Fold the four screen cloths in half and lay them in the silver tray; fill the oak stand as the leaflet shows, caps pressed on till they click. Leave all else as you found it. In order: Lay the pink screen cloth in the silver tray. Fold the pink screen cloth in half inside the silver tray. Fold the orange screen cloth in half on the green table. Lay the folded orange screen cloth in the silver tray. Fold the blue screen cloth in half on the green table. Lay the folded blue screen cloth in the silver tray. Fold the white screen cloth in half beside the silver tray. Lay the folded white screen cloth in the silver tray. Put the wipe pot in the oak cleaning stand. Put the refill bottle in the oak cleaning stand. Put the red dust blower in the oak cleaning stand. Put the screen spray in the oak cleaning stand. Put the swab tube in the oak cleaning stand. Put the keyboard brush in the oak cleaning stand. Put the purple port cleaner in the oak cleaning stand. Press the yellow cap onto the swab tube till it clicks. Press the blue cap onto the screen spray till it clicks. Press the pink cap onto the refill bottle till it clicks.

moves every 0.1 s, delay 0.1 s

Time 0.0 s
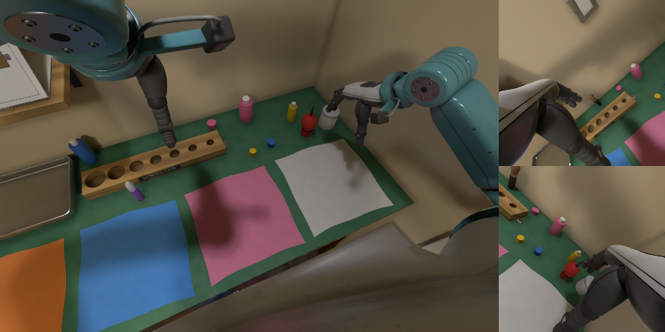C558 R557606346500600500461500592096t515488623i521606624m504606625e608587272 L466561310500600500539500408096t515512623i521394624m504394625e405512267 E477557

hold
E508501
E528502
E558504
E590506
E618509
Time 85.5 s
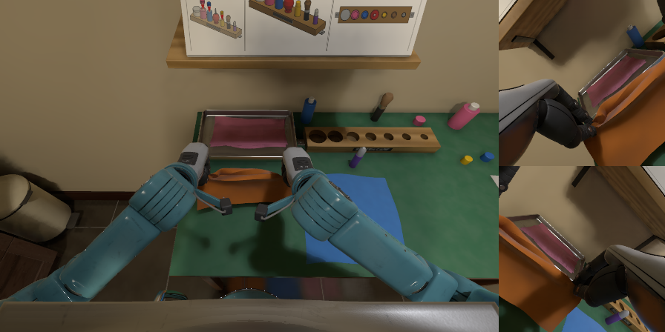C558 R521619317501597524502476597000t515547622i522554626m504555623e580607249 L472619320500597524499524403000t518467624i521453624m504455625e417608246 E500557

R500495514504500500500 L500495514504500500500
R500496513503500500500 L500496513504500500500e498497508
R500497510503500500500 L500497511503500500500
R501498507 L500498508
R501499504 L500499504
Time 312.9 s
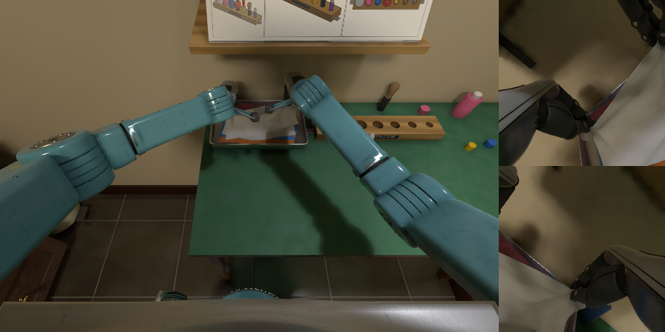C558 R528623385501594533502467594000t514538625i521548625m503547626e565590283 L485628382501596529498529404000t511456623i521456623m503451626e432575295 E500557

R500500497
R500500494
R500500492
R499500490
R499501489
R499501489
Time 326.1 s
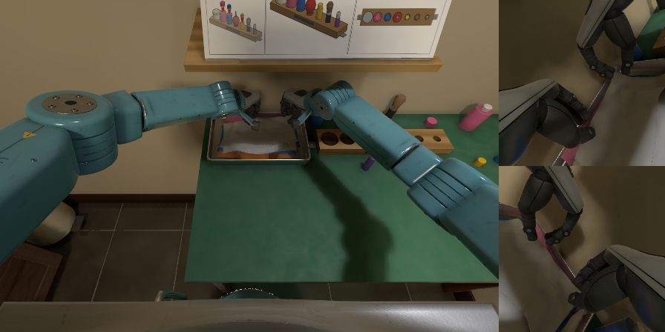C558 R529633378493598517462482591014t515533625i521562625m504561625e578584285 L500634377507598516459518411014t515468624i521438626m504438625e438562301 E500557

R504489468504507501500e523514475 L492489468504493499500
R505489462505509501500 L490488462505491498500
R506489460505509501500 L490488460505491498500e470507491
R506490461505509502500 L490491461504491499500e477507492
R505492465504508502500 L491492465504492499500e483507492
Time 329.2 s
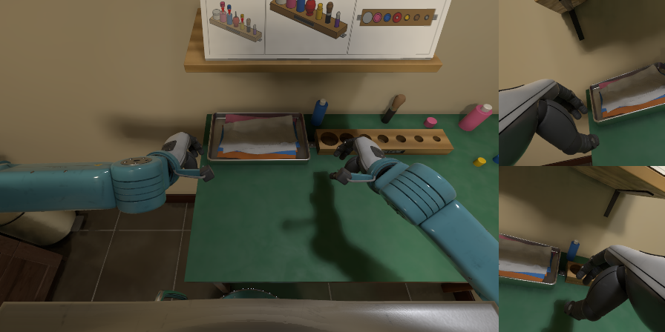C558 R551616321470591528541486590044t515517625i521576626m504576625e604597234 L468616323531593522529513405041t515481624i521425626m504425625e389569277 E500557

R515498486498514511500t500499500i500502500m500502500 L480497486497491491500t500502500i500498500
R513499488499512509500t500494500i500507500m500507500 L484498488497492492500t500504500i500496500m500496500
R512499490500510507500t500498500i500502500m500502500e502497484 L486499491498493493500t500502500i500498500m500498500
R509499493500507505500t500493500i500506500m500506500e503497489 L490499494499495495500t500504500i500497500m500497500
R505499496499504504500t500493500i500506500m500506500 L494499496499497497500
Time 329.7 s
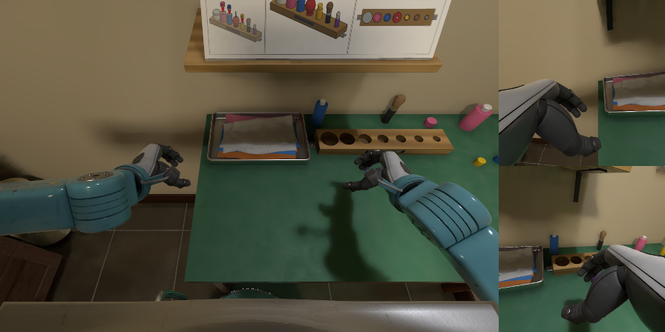C558 R559615314461585535563497578057t515511625i521583626m504583625e605597222 L459615316542588524546502411050t515485624i521421626m504420625e379567266 E500557

R502500498499502502500 L497500498m500498500
hold
R500500500
hold
hold
B500495500
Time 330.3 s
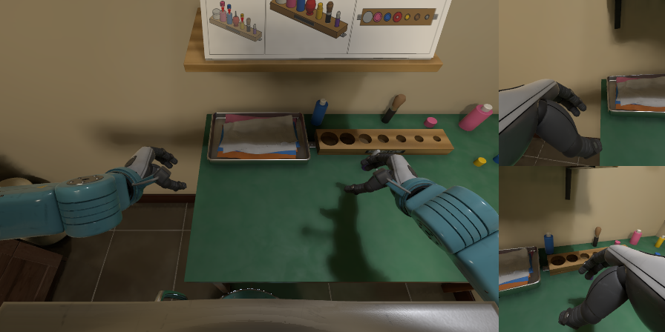C558 R560614313459584536566500575070t515504625i521589626m504589625e605596220 L457614315544587524548500412054t515488624i521419626m504418625e378566264 E500557

B500486500
B500476499
B500467499
B500459499
B500451499
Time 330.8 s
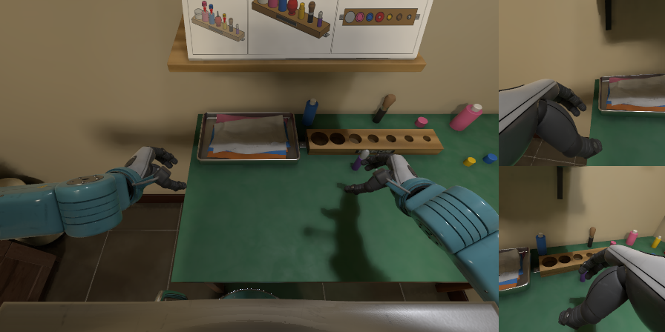C558 R560614313459584536566500575070t515504625i521589626m504589625e605596220 L457614315544587524548500412054t515488624i521419626m504418625e378566264 E500557

B500445498
B500440498
B500437498
B500435498
B500434498
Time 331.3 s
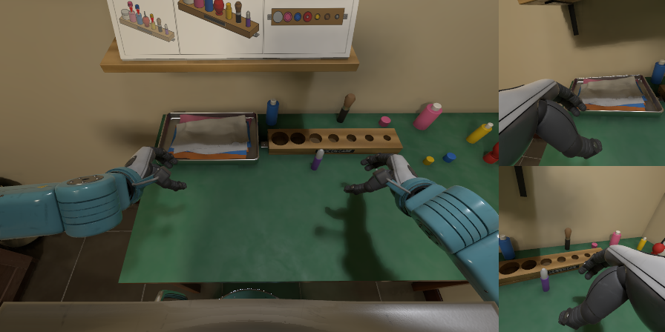C558 R560614313459584536566500575070t515504625i521589626m504589625e605596220 L457614315544587524548500412054t515488624i521419626m504418625e378566264 E500557

B500435498
B500437498
B500441498
B500446499
B500452499
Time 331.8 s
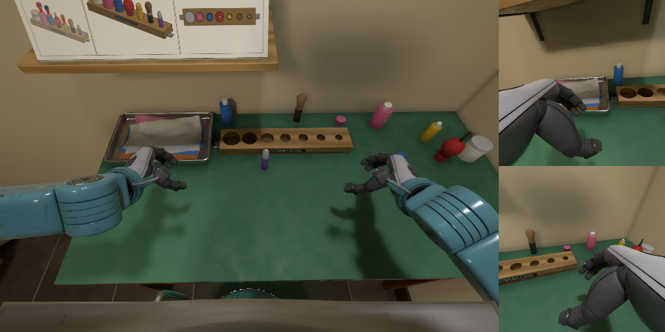C558 R560614313459584536566500575070t515504625i521589626m504589625e605596220 L457614315544587524548500412054t515488624i521419626m504418625e377566264 E500557

B501459499
B501467499
B500477499
B500486499
hold
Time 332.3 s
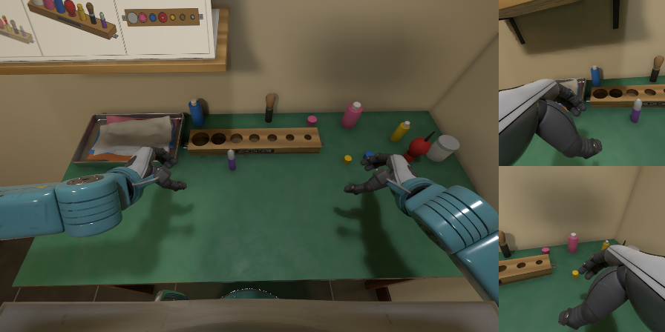C558 R560614313459584536566500575070t515504625i521589626m504589625e604596220 L457614315544587524548500412054t515488624i521419626m504418625e377566264 E500557

hold
hold
hold
hold
hold
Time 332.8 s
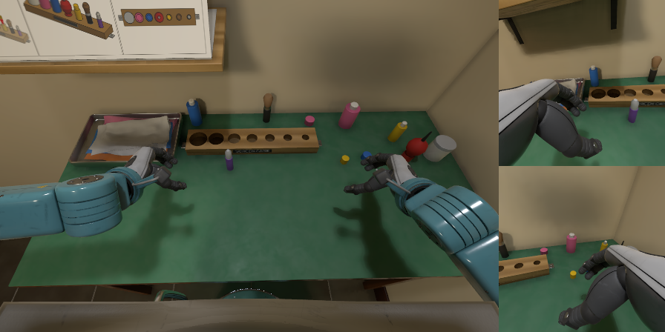C558 R560614313459584536566500575070t515504625i521589626m504589625e605596220 L457614315544587524548500412054t515488624i521419626m504418625e378566264 E500557

hold
E497499
E479495
E452489
E430484
E427483
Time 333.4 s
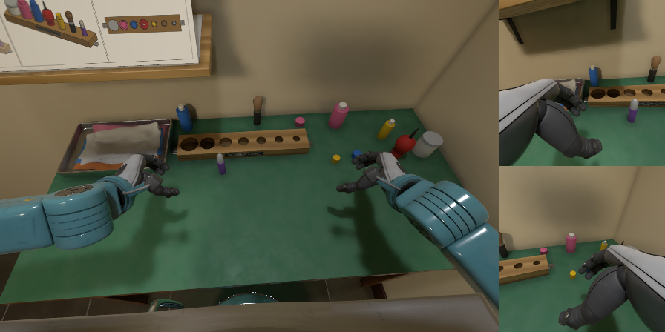C557 R553615318456584532560500580070t515504625i521589626m504589625e605597229 L450615311542587527555500416054t515488624i521419626m504418625e375566254 E495556

E447488
hold
hold
hold
hold
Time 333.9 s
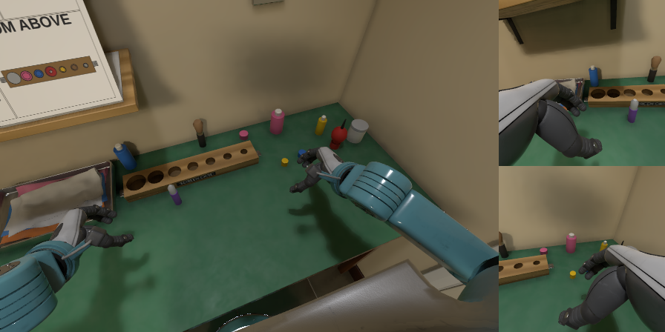C553 R528616328449584520536500593070t515504625i521589626m504589625e602598256 L431616295533587537575500434054t515488624i521419626m504418625e373568220 E480553

hold
hold
R507500504500500499500 L497500499
R514500509 L494500498
R520500512500499498500 L492500497
R524500514500499498500 L490500496500501500500
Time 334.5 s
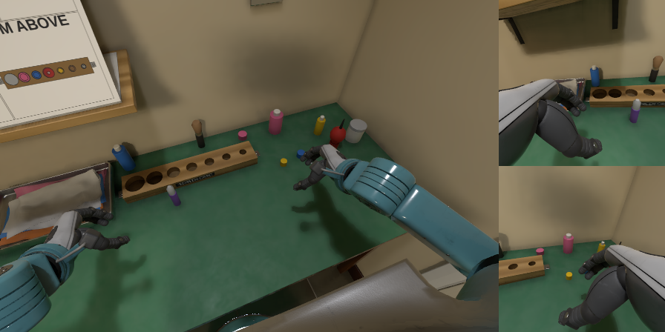C553 R532616331450585519536500593070t515504625i521589626m504589625e604596257 L429616294533587537575500434054t515488624i521419626m504418625e373567219 E480553

R529500517500499497500 L488500496
R532499519500499497500e522476503 L487500495
R534499520500499497500t500504500i500498500m500498500e521474503 L486500495
R535500521501499496500t500499500i500501500m501500500e518476502 L484500495500501500500
R536500523501499496500t500500499i499500500m501500500e515478503 L483500494
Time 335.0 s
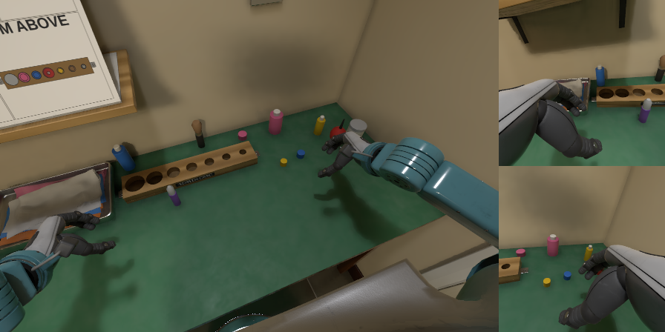C553 R549616340455587518534498594068t515506625i521588626m504588625e615585258 L422616292533587537574500433054t515488624i521419626m504418625e370562212 E480553

R536500523500499496500t500499500m500501500e513479504 L482500494
R536500523500499496500i500499500m499500500e511480505 L482500494
R534500523501499496500e509482506 L481500494500501500500
R532500523501499496500e508483508 L481500493
R529500522501499496500i500501500 L480500493500501500500
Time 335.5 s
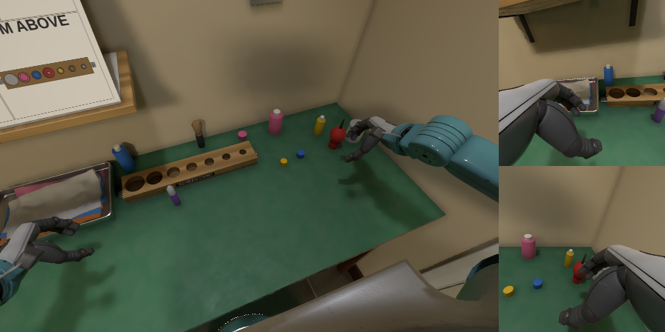C553 R568616353460590518531495595069t515505625i521588626m504589625e622573260 L412616289534587537573500432054t515488624i521419626m504418625e368555202 E480553

R527501523501499495500t500504500i500498500m500498500 L480500493
R526502524501499495500t500501500i500499500m500499500 L480500493500501500500
R524505526500498495500t500503500i500498500m500499500 L481500493
R523508527500498494500t500499500i500501500 L481500494
R522509528501498494500i500501500 L482500494500501500500
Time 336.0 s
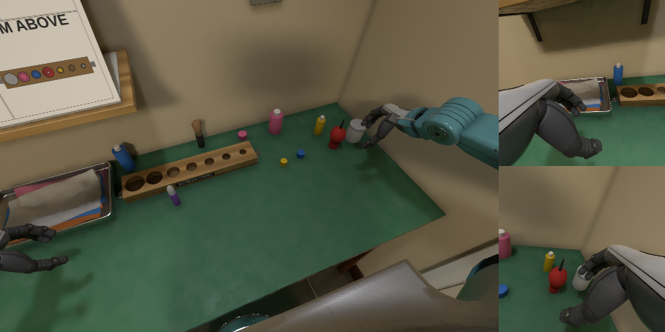C553 R582618366468593517527492596065t515507625i521587626m504588625e624565268 L402616285535587536572500431054t515488624i521419626m504418625e368548193 E480553

R519509528502498495500 L482500494
R515509526501499496500 L483500494
R511509524 L484500494
R507510522501500499500 L485500495500501500500
R504510522 L486499495
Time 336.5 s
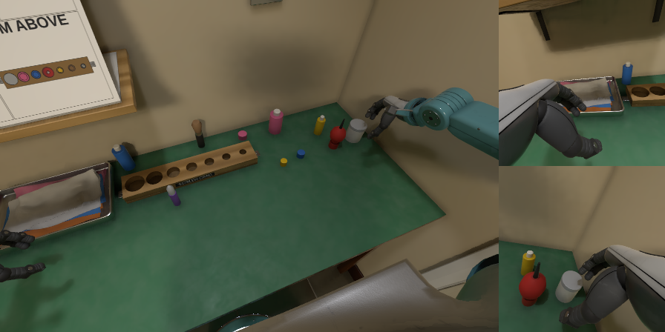C553 R591623379474595517525489596067t515506625i521588626m504588625e620565278 L393616282535587536572500430054t515488624i521419626m504418625e369543187 E480553

R501511522 L487499496
R500510522 L490500496
R500510521 L491501497
R499509518 L493501497
R499507513 L495500499
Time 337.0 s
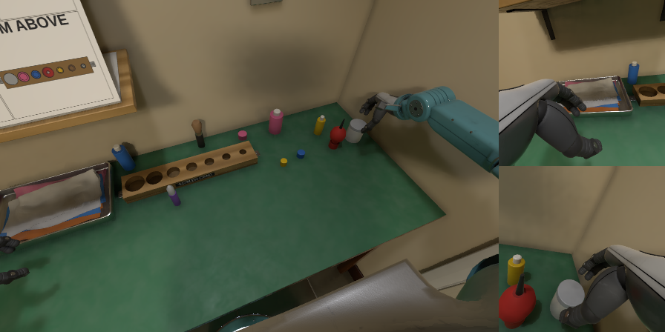C553 R591628391474595518524488596067t515506625i521588626m504588625e611574287 L387616280535587535571500430054t515488624i521419626m504418625e370540184 E480553

R499504508 L497500499
R500502504500500500500
hold
hold
L500500500500501500500
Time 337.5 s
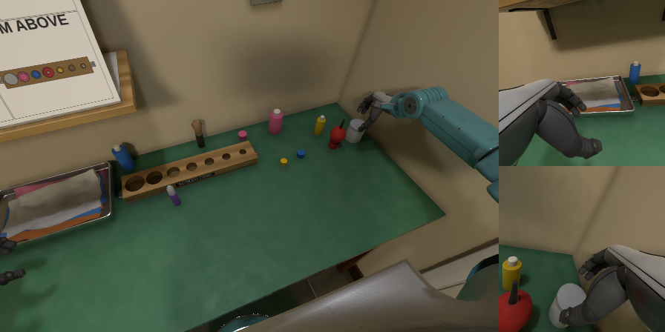C553 R591630394474595518524489596067t515506625i521588626m504588625e606576291 L386616279535587535571500430054t515488624i521419626m504418625e370539184 E480553

hold
L500500500500500500500
hold
R499501500
R499503499
R499505499
R500506499
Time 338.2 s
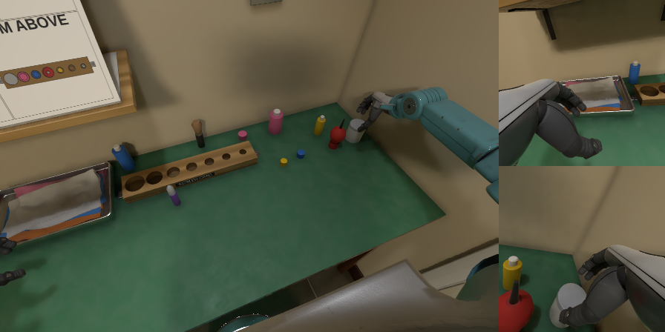C553 R591630394474595518524488596067t515506625i521588626m504588625e606576291 L386616279535587535571500429054t515488624i521419626m504418625e370539183 E480553

R500506499
R500507499
R500507500
R500507500
R500507500
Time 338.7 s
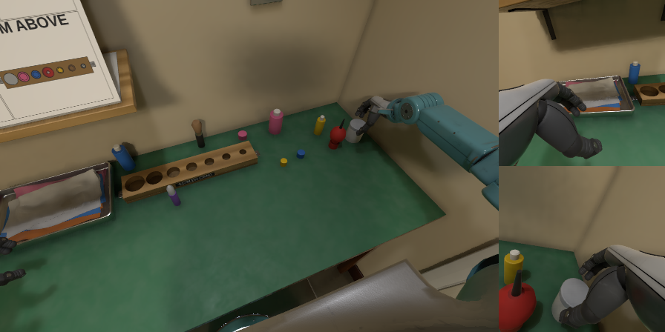C553 R591634393474595518524489596067t515506625i521588626m504588625e605577291 L386616279535587535571500429054t515488624i521419626m504418625e370539183 E480553

R500507500
R500506500
R500505500
R500504500
R500503501
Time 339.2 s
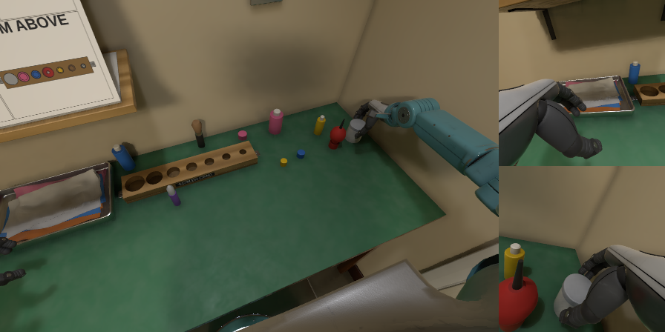C553 R591637393474595518524488596067t515506625i521588626m504588625e604579291 L386616279535587535571500429054t515488624i521419626m504418625e370539183 E480553

hold
R500500500
hold
Rt500504500i500496500m500495500
hold
Rt500504500i500496500m500495500
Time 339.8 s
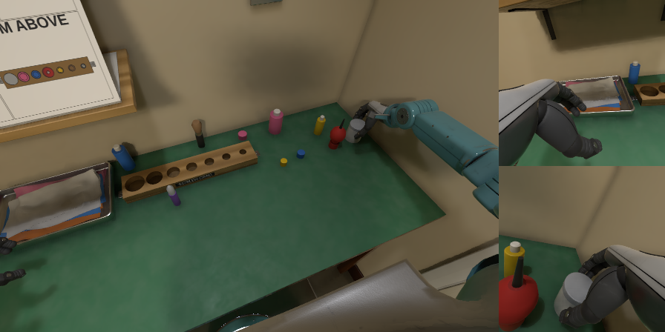C553 R591638393474595518524488596065t515507625i521587626m504586625e604579291 L386616279535587535571500429054t515488624i521419626m504418625e370539183 E480553

Rt500504500i500496500m500495500
Rt500504500i500496500m500495500
Rt500504500i500495500m500495500
Rt500504500i500495500m500495500
Rt500499500i500495500m500499500
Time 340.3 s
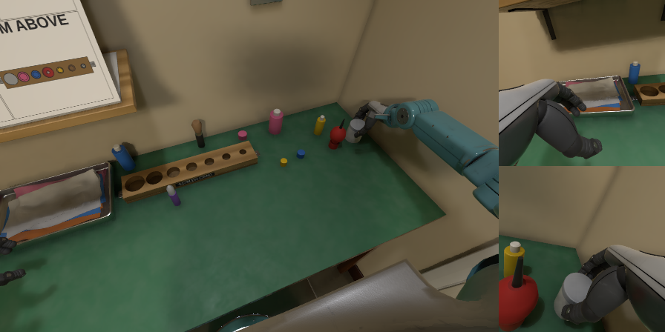C553 R591638393474595518524488596052t515513625i521580626m504578626e604579291 L386616279535587535571500429054t515488624i521419626m504418625e370539183 E480553

Rt500506499m500498499
Rt501514498i500493499m500496499
Rt501520497i500490498m500494498
Ri500489498
Rt501520497i499487498m501492498
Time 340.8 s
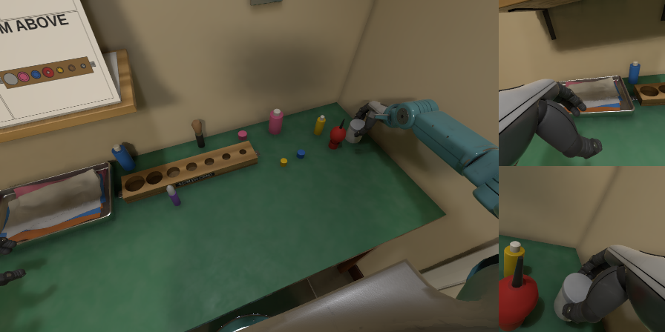C553 R591638393474595518524488596048t515515624i521578626m504577625e604579291 L386616279535587535571500429054t515488624i521419626m504418625e370539183 E480553

hold
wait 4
R500498500
R500495500
R500493499
R501492498
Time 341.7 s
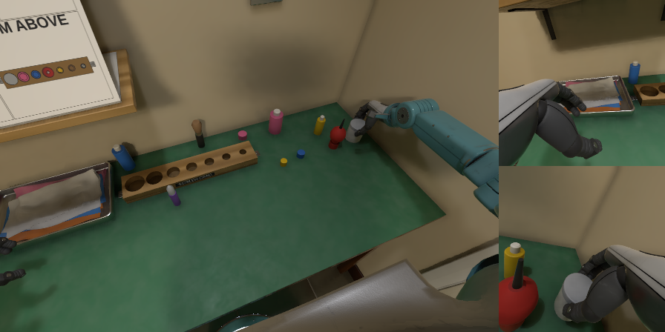C553 R591637393474595518524488596048t515515624i521577625m504576625e604579291 L386616279535587535571500429054t515488624i521419626m504418625e370539183 E480553

R501492498
R501492498
R501492495
R502492492
R503493487
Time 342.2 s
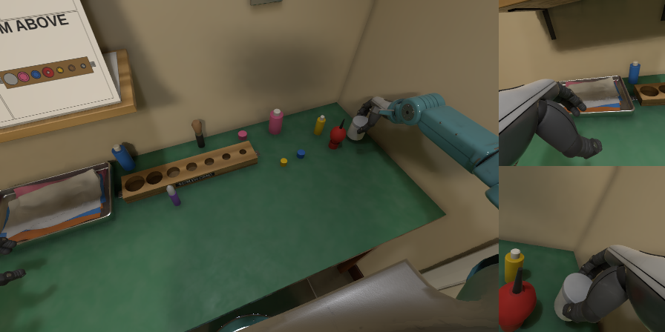C553 R591633392474595518524488596048t515515624i521577625m504576625e607577289 L386616279535587535571500429054t515488624i521419626m504418625e370539183 E480553

R504493482
R503492478
R502492477
R501493478e518480485
R500493480t503520497i500488498m500493499
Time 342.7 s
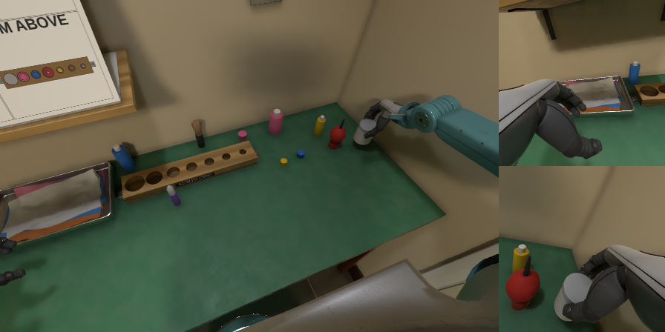C553 R593629382474595518524488596048t515515624i521577625m504576625e616571281 L386616279535587535571500429054t515488624i521419626m504418625e370539183 E480553

R497493481
R492493480500499500500
R486493479500498500500
R482493478499498500500
R478493477499497500500
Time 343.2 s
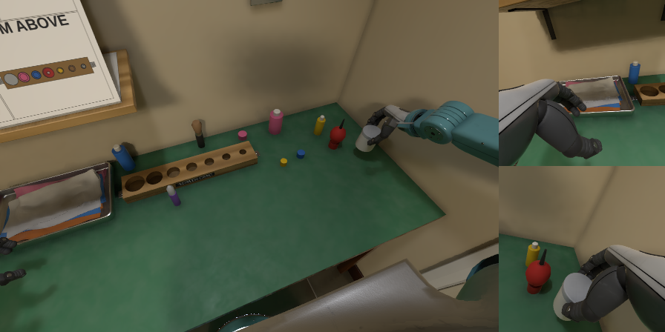C553 R589625372474595518523488597047t516515624i521578625m504576625e622563274 L386616279535587535571500429054t515488624i521419626m504418625e370539184 E480553

R475493478500497500500
R474495481500497500500
R473497484500497500500
R471498488499496500500
R468499490499496500500
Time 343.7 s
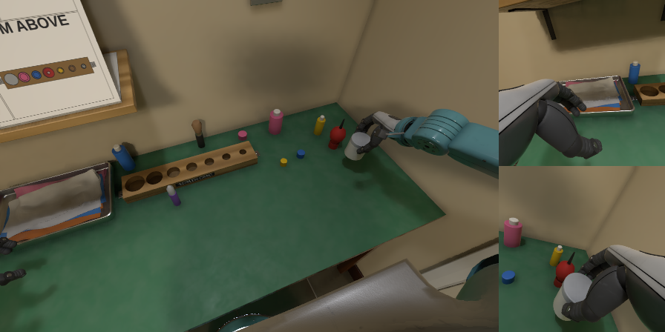C553 R576622361474595517518488598047t516515624i521578625m504576625e624565268 L386616279535587535571500429054t515488624i521419626m504418625e370539184 E480553

R465498492500495501500t500520497
R462498492500494501500
R460498493500494500500
R458499493500494500500
R457499494500494500500
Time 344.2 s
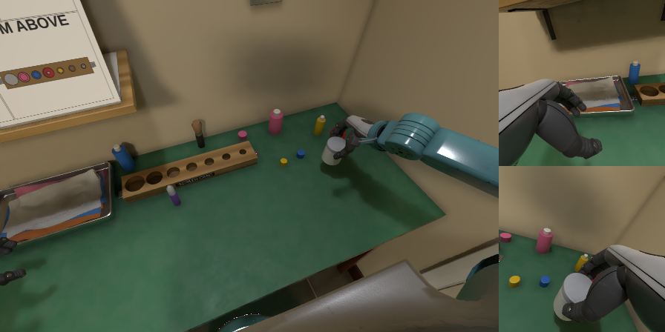C553 R557621356472595514509488599047t515515624i521578625m504576625e619572272 L386616279535587535571500429054t515488624i521419626m504418625e370539184 E480553

R457499495500493501500
R459499495500493501500
R461499495500494500500
R464499496500495500500
R467499497500495500500
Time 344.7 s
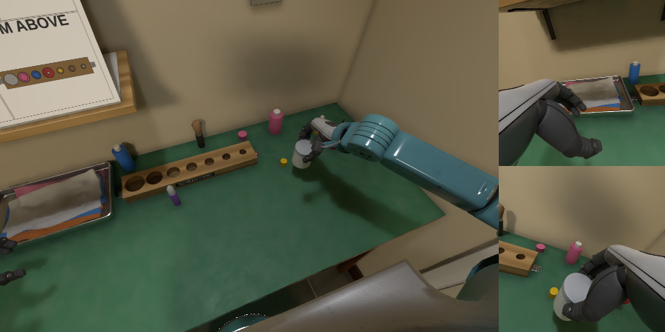C553 R535621353470595510498488599047t515515624i521578625m504576625e608585279 L386616279535587535571500429054t515488624i521419626m504418625e370539184 E480553

R472500498500495500500
R476499498500496500500
R483499499500498501500e490504507
R490500500500498501500
R496500500500499500500
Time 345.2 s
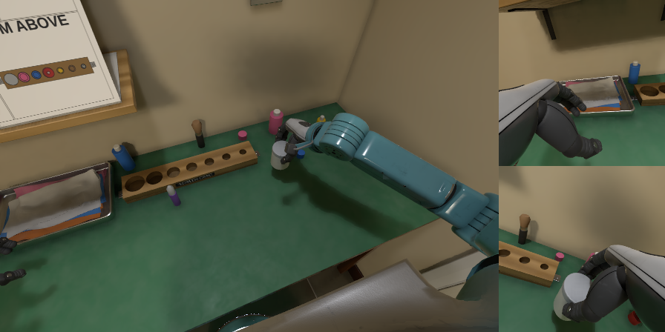C553 R521621352470595508491488599047t515515624i521578625m504576625e598591284 L386616279535587535571500429054t515488624i521419626m504418625e370539184 E480553

hold
hold
hold
B500505500
B500516500
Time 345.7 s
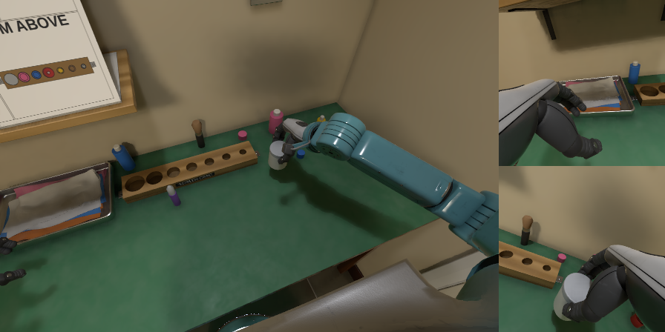C553 R519621352469595508490488599047t515515624i521578625m504576625e598591284 L386616279535587535571500429054t515488624i521419626m504418625e370539184 E480553

B500527500
L497501499 B500529500
R499500499 B500519501
hold
hold
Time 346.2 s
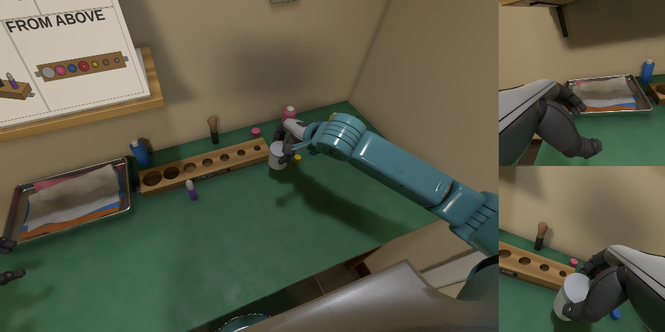C553 R520621352470595508490488599047t515515624i521578625m504576625e599591284 L386616280536586535571500429054t515488624i521419626m504418625e372539184 E480553

hold
hold
hold
hold
hold
